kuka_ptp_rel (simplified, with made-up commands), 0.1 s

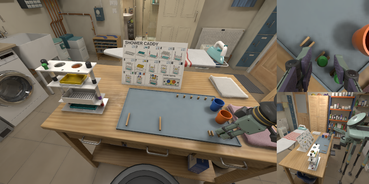R joints 110 89 -71 111 105 -97 -40, 521 -329 55, 18 17 -97, 70 -72 0, 37. Torso joints 608. Base. Head 8 42. Camera 238 12 494, 73 10 -68, 14 -99 0

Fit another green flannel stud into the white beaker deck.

PTP_REL {A1 0.01, A2 -0.14, A3 -0.06, A4 0.06, A5 -0.15, A6 0.02, A7 0.00}
GRIP(10.5)
